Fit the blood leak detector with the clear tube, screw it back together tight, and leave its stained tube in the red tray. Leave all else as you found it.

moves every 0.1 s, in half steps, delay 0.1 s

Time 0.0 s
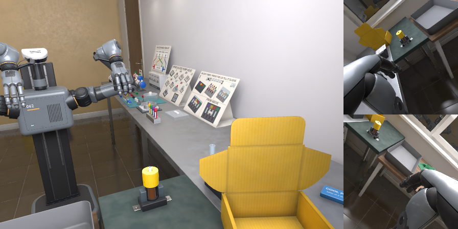C518 R341559498500600500548500412096t517487622i529606624m506607625r482607621e246543505 L436557537500600499453501588096t517513622i529394623m506393625r482393621e431568629

hold
R500496500 L500496500
R500488500e500488500 L500488500e500488500
R500478500e500476500 L500478500e501476502
R498468501e500466500 L498468501e499466502
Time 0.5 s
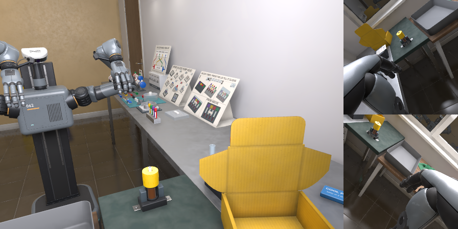C518 R341557498500600500548500412096t517487622i529606624m506607625r482607621e246542505 L436555537500600499453501588096t517513622i529394623m506393625r482393621e431567628

R498460501e500462500 L498458501e499462498
R500450500e502458501 L500450500e502458491
R500450500e504458501 L500450500e502460493
R500456500e502460499 L500456500e501460498
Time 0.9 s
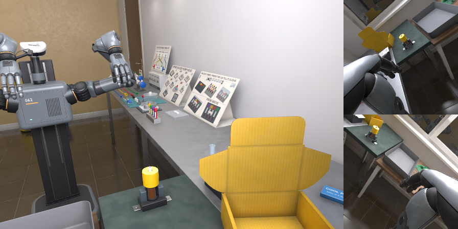C518 R341547498500600500548500412096t517487622i529606624m506607625r482607621e247533505 L436546537500600499453501588096t517513622i529394623m506393625r482393621e431559628

R500460500e500460500 L500460500e501460502
R500464500e498460501 L500462500e499460502
R500462500e500460500 L500462500e500462500
R500458500e500460500 L500460500e500460500
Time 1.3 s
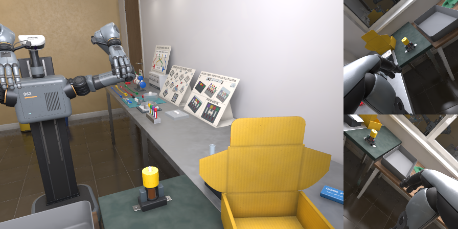C518 R341539498500600500548500412096t517487622i529606624m506607625r482607621e247524505 L436537537500600499453501588096t517513622i529394623m506393625r482393621e431550627

R500460500e500460500 L500460500e500460500
R501464502e500460500 L500462500e501460502
R498462501e500460500 L500462500e501460502
R498458501e500460500 L500458500e501460502
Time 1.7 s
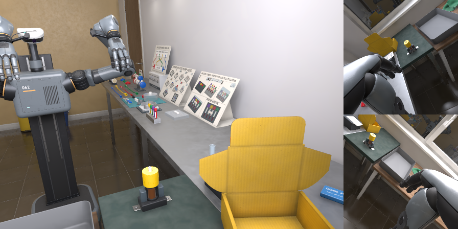C518 R341530498500600500548500412096t517487622i529606624m506607625r482607621e247516505 L436528537500600499453501588096t517513622i529394623m506393625r482393621e431541627

R500458500e500460500 L498458501e500460500
R500460500e500460500 L498460501e500460500
R500460500e500460500 L500460500e500460500
R500460500e500460500 L500460500e501460502
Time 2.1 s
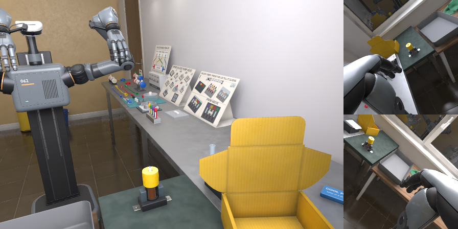C518 R341521498500600500548500412096t517487622i529606624m506607625r482607621e247507505 L436519537500600499453501588096t517513622i529394623m506393625r482393621e431533627

R500462500e500460500 L500460500e501460502
R500460500e500460500 L500460500e501460502
R500464500e498460501 L500464500e499460504
R500472500e496464499 L500472500e498462509
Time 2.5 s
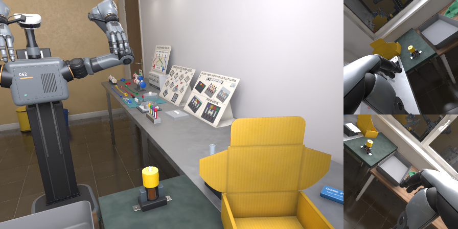C518 R341512498500600500548500412096t517487622i529606624m506607625r482607621e247498505 L436511537500600499453501588096t517513622i529394623m506393625r482393621e431524627

R498484501e498476499 L500484500e500476508
hold
R500498500
L500498500
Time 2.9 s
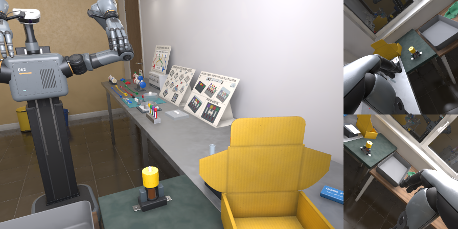C518 R341510498500600500548500412096t517487622i529606624m506607625r482607621e246493505 L436508537500600499453501588096t517513622i529394623m506393625r482393621e431518629

hold
hold
B501500500
B505500502
B511500505
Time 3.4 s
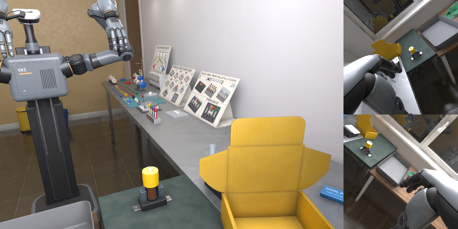C518 R341509498500600500548500412096t517487622i529606624m506607625r482607621e246493505 L436508537500600499453501588096t517513622i529394623m506393625r482393621e431518629

B519500509
B527500513
B534501516
B540501519
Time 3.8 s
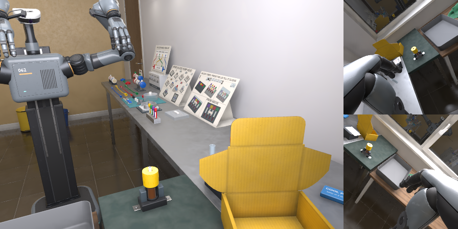C518 R347509493501600500550500413096t517487622i529606624m506607625r482607621e252493497 L441507534500600499451501587096t517513622i529394623m506393625r482393621e435518625

B546501521
L502500501 B551501522
B556501524
R503502497 B560501526
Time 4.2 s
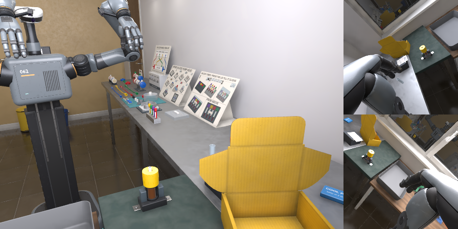C518 R364509479500600500555500417096t517487622i529606624m506607625r482607621e269493477 L456507526500600499445501584096t517513622i529394623m506393625r482393621e443518616

B564502528
B566502531
B568502530
B569502530
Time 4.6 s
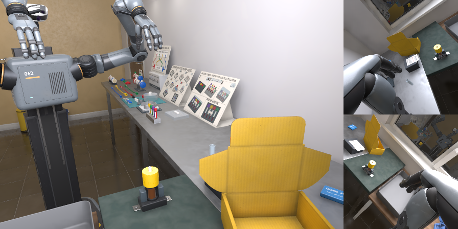C518 R390509460500600500562500422096t517487622i529606624m506607625r482607621e295493451 L476508516500600499438501579096t517513622i529394623m506393625r482393621e456518605

R501498502 B570502531
B570502531
B569502529
B566502529
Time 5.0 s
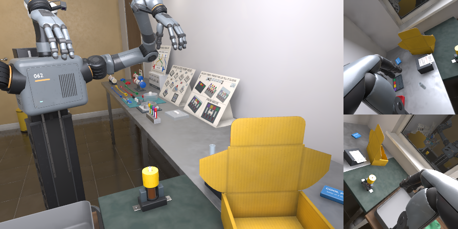C518 R419509443500600500569500428096t517487622i529606624m506607625r482607621e326493424 L500508506500600499431501573096t517513622i529394623m506393625r482393621e471518593

B563502528
B560502526
R497498503 B556502524
B551501521
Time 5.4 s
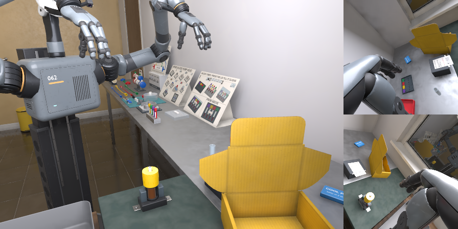C518 R448509430500600500575500434096t517487622i529606623m506607625r482607621e356493403 L523508500500600499425501566096t517513622i529394623m506393625r482393621e487518584

B545501519
L496498501 B540501517
R494498502 B533501515
B526501510
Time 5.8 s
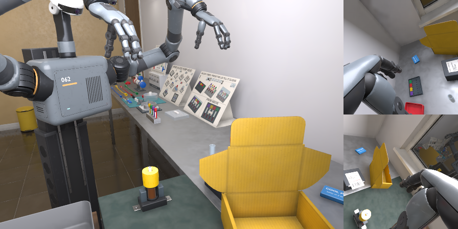C518 R469510421500600501579500439096t517487622i529606623m506607625r482607621e380493389 L540508496500600499421501561096t517513622i529394623m506393625r482393621e498518578

B519501507
B512501505
hold
hold
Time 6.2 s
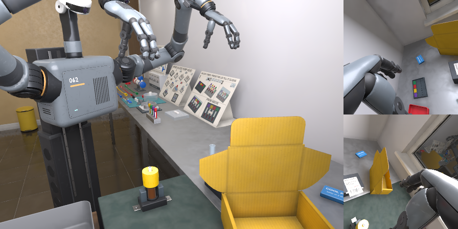C518 R479510418500600500581500441096t517487622i529606623m506607625r482607621e389493384 L548508494500600499420501560096t517513622i529394623m506393625r482393621e503518575

hold
hold
hold
hold
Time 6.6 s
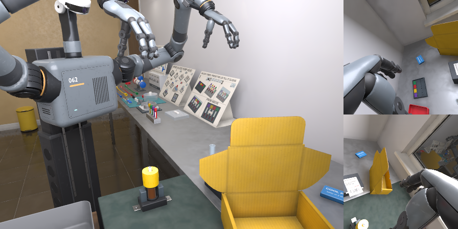C518 R478509419500600500581500441096t517487622i529606624m506607625r482607621e389493384 L547507495501600499420501560096t517513622i529394623m506393625r482393621e504518575

hold
hold
L498498501
hold
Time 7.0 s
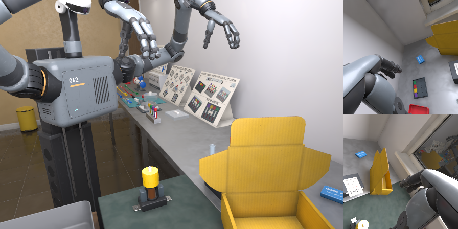C518 R478509418500600500581500441096t517487622i529606624m506607625r482607621e390493384 L547508495500600499420501559096t517513622i529394623m506393625r482393621e503518575

B500500500
R504508499500502500500
R513530500500508500500e507498502
R523558501501514502500e514496504
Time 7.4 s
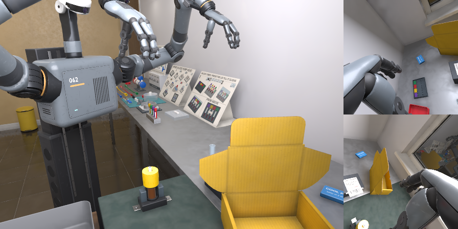C518 R479510418500600500581500441096t517487622i529606623m506607625r482607621e390493383 L547508495500600499419501559096t517513622i529394623m506393625r482393621e503518575

R532584503502520501500e521496506
R534610500501526502500e525496507
R526630496500530500500e526494509
R514640492500532500500e526494509
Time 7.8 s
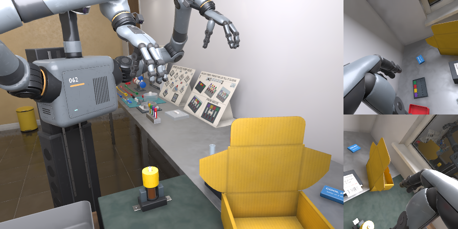C518 R485528419499600501571502430096t517487622i529606623m506607625r482607621e394492385 L547508495500600499419501559096t517513622i529394623m506393625r482393621e503518575

R500638487499530498500e526494511
R489630484498528499500e524494511
R480614483498524499500e522496510
R478592482499520498500e517496507
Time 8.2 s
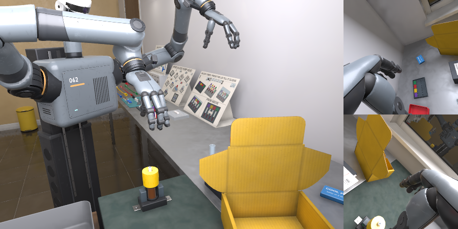C518 R486558416499600501553501415096t517487622i529606623m506607625r482607621e400491387 L547508495500600499420501559096t517513622i529394623m506393625r482393621e503518575

R479564485499514498500e510496505
R485536492500508500500e507498504
hold
hold
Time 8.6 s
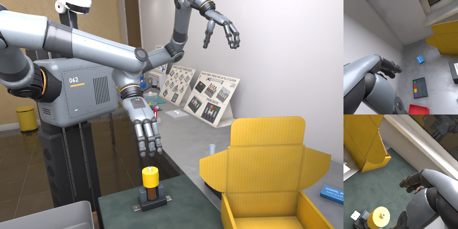C518 R482573413500600500543500410096t517487622i529606623m506607625r482607621e403490388 L547508495500600499420501559096t517513622i529394623m506393625r482393621e503518575

R500500500
R500500500
R500500500500504500500t500502501i500498501m500497500r500497500 L499504498t500498501i500502501m500503500r500503500
R500504500500532500500t500508502i499492501m500492500r501492500 L496520493500506500500t500492502i499508501m500508500r501508500
R500508500500562500500t500511501i499489501m500488500r501488500 L494542487500514500500t500489501i499511501m500512500r501512500
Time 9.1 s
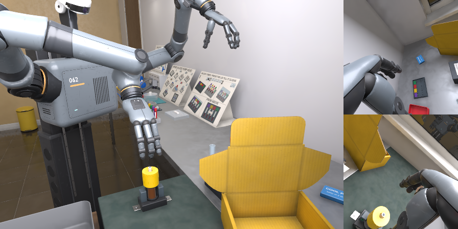C518 R482573413500600500542500409096t517488622i529606624m506607625r482606621e403490388 L547508495500600499420501559096t517512622i529394624m506393625r482394621e503518575

R502508501498586501500t500510501i499489500m500488500r501488500 L496570480500522500500t500490501i499511500m500512500r501512500
R502508501498600501500t500511500i499490500m500488500r501489500e573514534 L496592472501528502500t500488500i499511500m500512500r501512500
R501510502500604500500t500507501i500496501m500498500r501494500 L492600467501530502500t500488500i499512500m500512500r501512500
R500510500500606500500t500501500i500498500m500499500r500499500 L489602464500532500500t500497500i500502500m500501500r501506500
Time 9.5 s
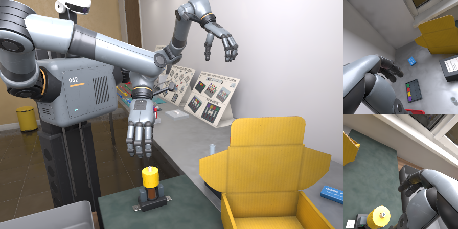C518 R482575413500600500483500401076t517500624i528592625m506592625r483592621e417492394 L546522490500600500429500571075t517500624i528408625m506408625r483408621e501523579

R497510497500606500500t500501500i500499500m500499500r500499500e546528520 L487602464500532500500t500488500i499507500m500503500r500505500
R499510496500606500500t500512500i500493500m500495500e535520519 L487602464498532501500t500497500i500503500m500504500
R500508500500606500500t500500499i500499500m500498500r500498500e522528504 L490602466498532501500t500494500m500503500
R501510502500604500500t500502500i500498500m500499500e511538488 L490602467500532500500t501484498i499510499m500507499
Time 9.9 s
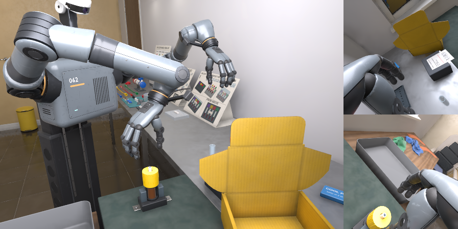C518 R482577413500600500417500444068t517505624i527588625m506590625r484589621e427498398 L544544482500600500448500586057t517489624i527417625m506414625r484416621e501533581

R499510498499604498500t500496500i500502500e497536478 L490598467500530500500t500499500i500502500m500501500
R499510496499606498500t500499500m500499500e487532471 L488592468500528500500t500504500i500498500m500501500
R498510499500606500500e473526464 L491570476500522500500
R498510499502606499500e459516460 L495548483500516500500
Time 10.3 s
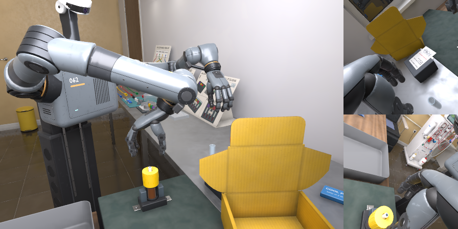C518 R482579413500600500402500521066t517506624i527588625m506589625r484588621e427506394 L542566475500600500470500595049t517484624i527420625m506418624r484417621e502543578

R498510501501606498500e444518452 L496526493500508500500
R498510501499606498500
R496510499499606498500 L498498501
R496508501501606498500
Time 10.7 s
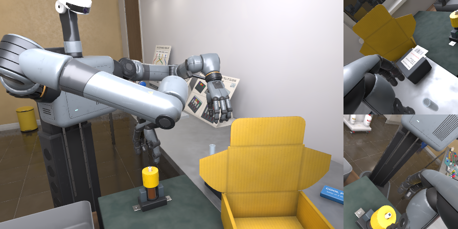C518 R482581413499600499447500585066t517506624i527588625m506588625r484588621e416509385 L541573473500600500477500597056t517489624i527417625m506417624r484417621e503547577

R498508501501606498500
R498508501499604498500
R499508502499592498500
R499508502501576496500e441478497
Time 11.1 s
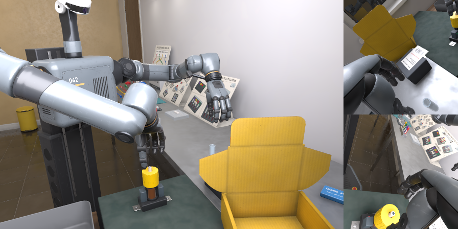C518 R482583413499600500524501597066t517506624i527588625m506588625r484588621e398508378 L541573473500600500477500597056t517489624i527417625m506417624r484417621e503547577

R501504502501544496500e465482500
hold
hold
hold
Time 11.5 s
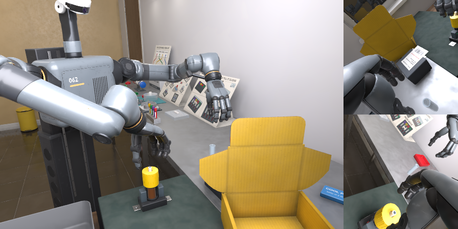C518 R482584413500600500557500582066t517506624i527588625m506588625r484588621e390505378 L541572473500600500477500597056t517489624i527417625m506417624r484417621e503546577

R499516498
R499532498
R499542498
R501544498t500502500i500499500m500497500r500497500
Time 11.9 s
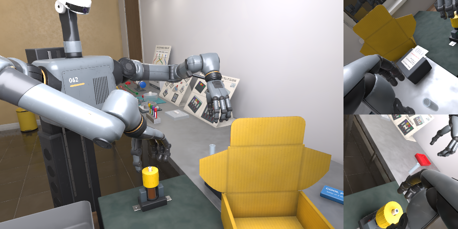C518 R482588413500600500556500583066t517506624i527588625m506588625r484588621e391506377 L541573473500600500477500597056t517489624i527417625m506417624r484417621e503547577

R502540499498500501500t500508500i499494500m500492500r501492500
R500534500t500512500i499490500m500488500r501488500
R500520500500502500500t500511500i499490500m500488500r501488500
Rt500510500i499489500m500488500r501488500
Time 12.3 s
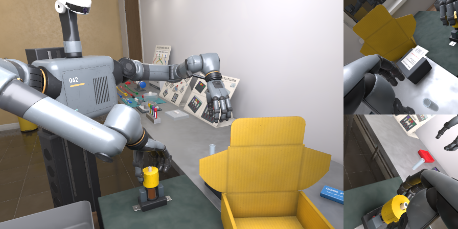C518 R482597412500600500557500582054t517512624i527583625m506581625r484581621e394510377 L541573473500600500477500597056t517489624i527417625m506417624r484417621e503547577

R500498500500502500500t500509500i499489500m500501500r500495500
R498498501500504500500t500497500i499494500r500495500
R499500498t501508498i500494498m500495498
Rt502518496i499490497m500491498
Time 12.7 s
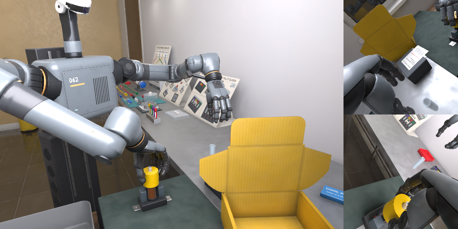C518 R482597412500600500558500581043t516517624i526575626m506578625r485571621e393511377 L541573473500600500477500597056t517489624i527417625m506417624r484417621e503547577

Rt502518497m500492499
Rt502519496i499488497
R500498500500494500500t502523495i499486497m500492498
R499498498500468500500t503526494i499484497m500490498
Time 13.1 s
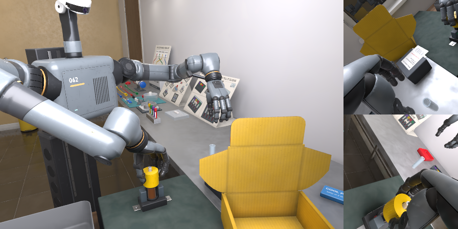C518 R482598412500600500558500581040t517519623i526575625m506576625r485569621e393511377 L541573473500600500477500597056t517489624i527417625m506417624r484417621e503547577

R499500498500438500500t502523495i499485497m500491498
R498500499500412500500t500524493i499483496m500490497
R496498499498396501500t498525493i499482496
R498498499499390502500
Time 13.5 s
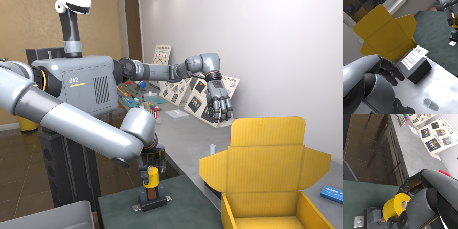C518 R482598412501600500511500599039t519520623i526575625m506576625r485569621e401515377 L542573473500600500477500597056t517489624i527417625m506417624r484417621e503547577

R499498498501390502500e592510541
R499498498500390500500
R499498498498390501500
R499498498498390501500t504526493
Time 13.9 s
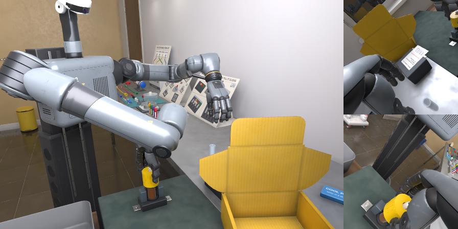C518 R482598412501600501434500575039t515519623i526574625m506576625r485569621e420518385 L542573473500600500477500597056t517489624i527417625m506417624r484417621e503547577

R499498498498390501500
R500496500498392501500e540474542
R500496500498392501500
R499496498499392502500
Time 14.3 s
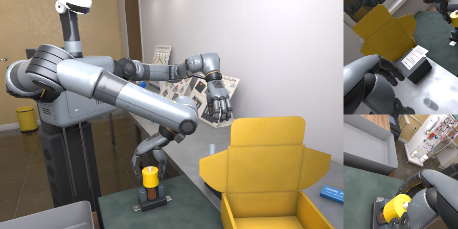C518 R483598412501600500400501502039t515519623i526574625m506576625r485569621e431515394 L542573473500600500477500597056t517489624i527417625m506417624r484417621e503547577

R499496498501392502500
R499496498500392500500e491450513
R499496498500392500500
R499496498500390500500t505527493i499485496
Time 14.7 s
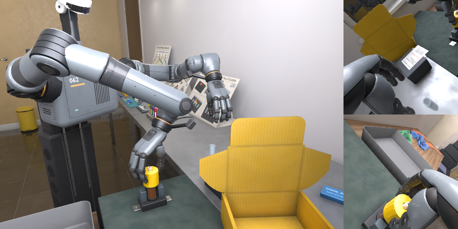C518 R483598412500600500431500428040t515518623i526573625m506575625r485569621e432507399 L542573473500600500477500597056t517489624i527417625m506417624r484417621e503547577

R499496498500390500500
R499496498500392500500
R499498498500392500500e446458479
R499498498499392498500 L499500498
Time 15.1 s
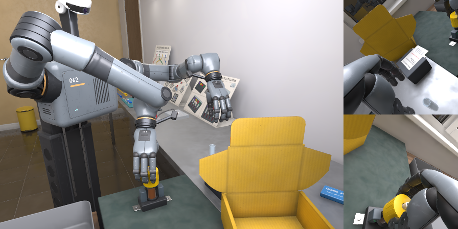C518 R483598412499600500506500400039t517518624i526573625m506574624r485569621e425498397 L541573473500600500477500597056t517489624i527417625m506417624r484417621e503547577

R499498498502392499500
R499498498502392499500
R498498499502394499500e417490467
R498498499502404499500
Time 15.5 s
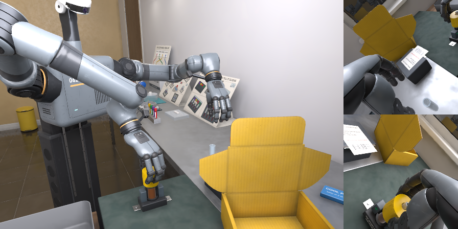C518 R483597413499600500577501436039t518518624i526573625m506574624r485569621e409493390 L541573473500600500477500597056t517489624i527417625m506417624r484417621e503547577

R498498501501422498500
R499498498501456498500
hold
Rt500527493
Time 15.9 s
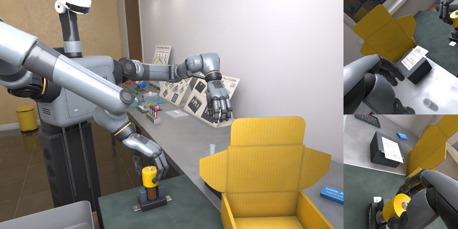C518 R482597413500600499598500479039t519519623i526574625m506575624r485569621e399492386 L541573473500600500477500597056t517489624i527417625m506417624r484417621e503547577

hold
Rt500521496i499488498m500494499
R501498498502500499500t501507499i500496499m500498499
R501498498502498499500t501499500i500501500m500501500r500501500
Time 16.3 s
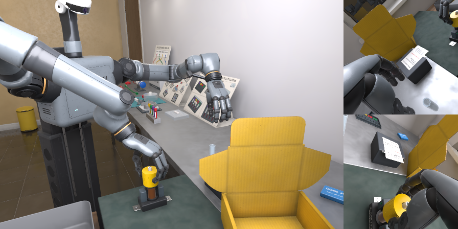C518 R482597413500600499598500479040t518518623i526574625m506575625r485569621e398492386 L541573473500600500477500597056t517489624i527417625m506417624r484417621e503547577

Rt501499500i500501500r500502500
R500498500502504499500t500498500i500502500m500502500r500503500
R500500500502532499500t500498500i500502500m500502500r500503500
R500500500502564499500t499495500i501506500m500506500r499507500e534500511
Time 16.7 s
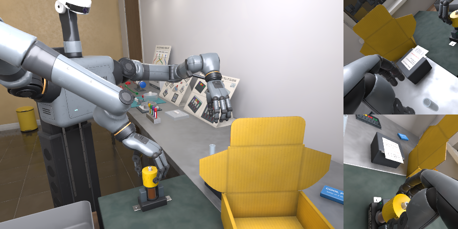C518 R483597412500600500597500476045t519515624i526577625m506577625r485571621e398492386 L541573473500600500477500597056t517489624i527417625m506417624r484417621e503547577

R500500500500588500500t499492500i501509500m500507500r499512500
R502498501500604500500t499495500i501506500r499511500
R501500502500610500500t499497500e584510537
R500500500498612501500t499500500
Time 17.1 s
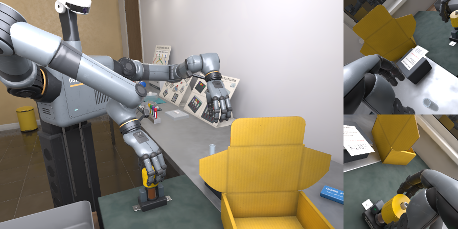C518 R483597412500600501560500420058t518509624i527584625m506584625r484583621e409493389 L541573473500600500477500597056t517489624i527417625m506417624r484417621e503547577

R500500500498612501500
R499502502500610500500
R498502501500610500500
R500500500500610500500e543540518
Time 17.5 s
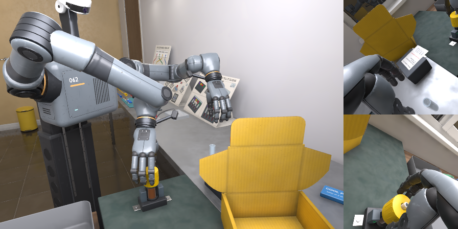C518 R483597412500600500481500402059t517509624i527584625m506584625r484584621e425498397 L541573473500600500477500597056t517489624i527417625m506417624r484417621e503546577

R500500500500610500500
R498500501500608500500
R498502499500608500500
R499502498500608500500
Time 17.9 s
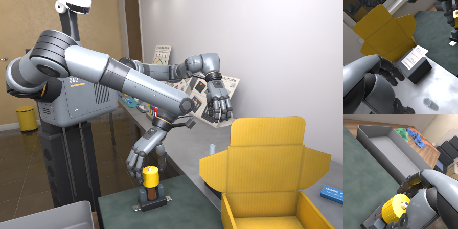C518 R483597413500600500415500448059t517509624i527584625m506584625r484584621e432508399 L542573473500600500477500597056t517489624i527417625m506417624r484417621e503547577

R499502498501608498500e491536478
R499500498499608498500
R498500499499610498500
R498502499499610498500
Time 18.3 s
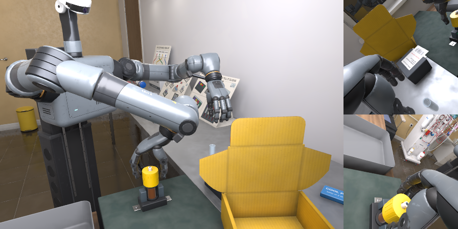C518 R483597412500600500404500528059t517509624i527584625m506584625r484584621e431516394 L541573473500600500477500597056t517489624i527417625m506417624r484417621e503546577

R498502499501608498500e443504455
R498500499501608498500
R498500499499610498500
R498500501499610498500
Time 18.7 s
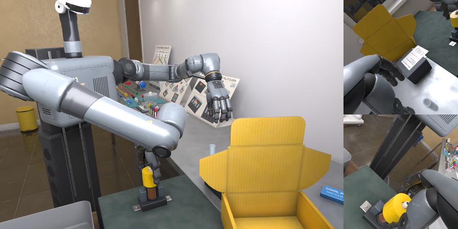C518 R483597412500600499456500590059t517509624i527584625m506584625r484584621e419518385 L541573473500600500477500597056t517489624i527417625m506417624r484417621e503547577

R498500501501610498500
R498500501501608498500
R499500502499596498500
R499498502499576498500t500503500i500497500m500497500r500497500e444470494
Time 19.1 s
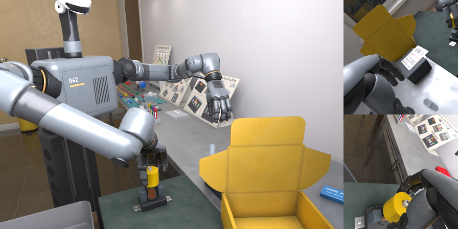C518 R482597412499600500535500594059t517509624i527584625m506584625r484584621e400516377 L541573473500600500477500597056t517489624i527417625m506417624r484417621e503547577

R499498502499542498500t500509500i499492500m500492500r501492500
Rt500512500i499488500m500488500r501488500
Rt500511500i499488500m500488500r501488500
Rt500506500i500499500m500499500r500495500
